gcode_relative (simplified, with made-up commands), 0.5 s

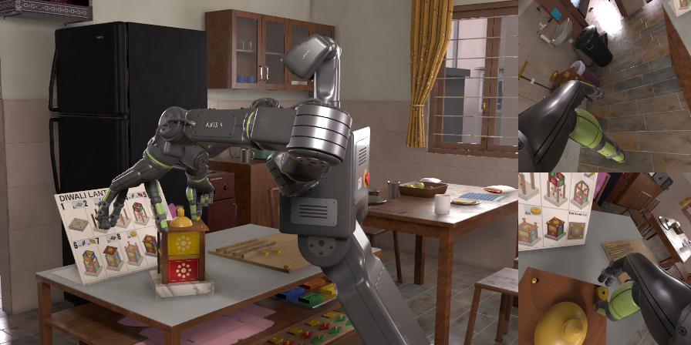R 482 -251 209, 0 0 -100, 27 -96 0, 30, tips 15 24 124, 24 69 125, 6 70 125, -10 41 59, -22 40 54. L 313 400 325, 1 0 -100, -100 0 -1, 96, tips 15 12 123, 21 -106 124, 4 -106 125, -13 -107 122, -28 -104 102. Base. Camera -273 1419 574, 31 -94 -12, -95 -31 1

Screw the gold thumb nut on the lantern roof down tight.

T1 G91 G1 X-1.0 Y-0.8 Z0.4 A0.2 B-0.1 C61.5 S34.6
T1 M100 (thumb) 0.6 -1.4 0.0
T1 M100 (ring) 0.2 0.2 1.3
T1 M100 (little) 0.4 -1.3 4.6
T2 G91 G1 X-0.4 Y-0.9 Z0.4
